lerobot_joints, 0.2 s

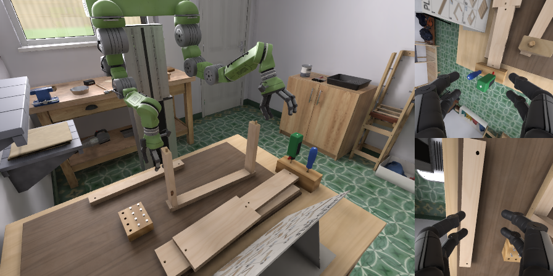R joints 0 -41 91 45 34 -114 28, 441 -215 118, 3 -6 -100, 99 17 2, 64, tips 18 -40 146, 18 40 147, -18 40 146, -18 -40 146. L joints 5 20 54 49 38 -115 45, 706 254 329, 48 5 -88, -86 -19 -48, 89, tips 18 52 147, 18 -52 147, -18 -52 147, -18 52 147. Torso joints 798. Base. Camera 1197 -452 700, -70 49 -52, 57 82 -1
{"right_j1.pos": 0.2, "right_j2.pos": -40.6, "right_j3.pos": 90.9, "right_j4.pos": 45.2, "right_j5.pos": 34.1, "right_j6.pos": -114.4, "right_j7.pos": 27.6, "right_grip.pos": 51, "right_thumb_x.pos": 18.3, "right_thumb_y.pos": -40.3, "right_thumb_z.pos": 146.5, "right_index_x.pos": 18.4, "right_index_y.pos": 39.6, "right_index_z.pos": 146.8, "right_middle_x.pos": -18.4, "right_middle_y.pos": 40.0, "right_middle_z.pos": 146.4, "right_ring_x.pos": -18.4, "right_ring_y.pos": -39.5, "right_ring_z.pos": 146.4, "left_j1.pos": 4.9, "left_j2.pos": 19.9, "left_j3.pos": 54.4, "left_j4.pos": 48.6, "left_j5.pos": 37.7, "left_j6.pos": -115.0, "left_j7.pos": 44.9, "left_grip.pos": 70, "left_thumb_x.pos": 18.4, "left_thumb_y.pos": 52.4, "left_thumb_z.pos": 146.9, "left_index_x.pos": 18.4, "left_index_y.pos": -52.2, "left_index_z.pos": 146.7, "left_middle_x.pos": -18.4, "left_middle_y.pos": -52.5, "left_middle_z.pos": 146.8, "left_ring_x.pos": -18.4, "left_ring_y.pos": 52.2, "left_ring_z.pos": 146.7, "t1.pos": 798.4, "forward.pos": 0.0, "left.pos": 0.0, "turn_left.pos": 0.0}

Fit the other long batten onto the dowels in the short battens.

{"right_j1.pos": 2.9, "right_j2.pos": -43.4, "right_j3.pos": 87.8, "right_j4.pos": 45.5, "right_j5.pos": 34.2, "right_j6.pos": -109.1, "right_j7.pos": 29.6, "right_grip.pos": 51, "right_thumb_x.pos": 18.3, "right_thumb_y.pos": -40.4, "right_thumb_z.pos": 146.3, "right_index_x.pos": 18.4, "right_index_y.pos": 39.9, "right_index_z.pos": 146.8, "right_middle_x.pos": -18.4, "right_middle_y.pos": 39.9, "right_middle_z.pos": 146.4, "right_ring_x.pos": -18.4, "right_ring_y.pos": -39.0, "right_ring_z.pos": 146.3, "left_j1.pos": 4.9, "left_j2.pos": 20.0, "left_j3.pos": 54.2, "left_j4.pos": 48.5, "left_j5.pos": 37.6, "left_j6.pos": -114.9, "left_j7.pos": 44.9, "left_grip.pos": 71, "left_thumb_x.pos": 18.4, "left_thumb_y.pos": 52.6, "left_thumb_z.pos": 146.9, "left_index_x.pos": 18.4, "left_index_y.pos": -52.5, "left_index_z.pos": 146.7, "left_middle_x.pos": -18.4, "left_middle_y.pos": -52.0, "left_middle_z.pos": 146.6, "left_ring_x.pos": -18.4, "left_ring_y.pos": 52.5, "left_ring_z.pos": 146.7, "t1.pos": 798.4, "forward.pos": 0.0, "left.pos": 0.1, "turn_left.pos": 0.0}
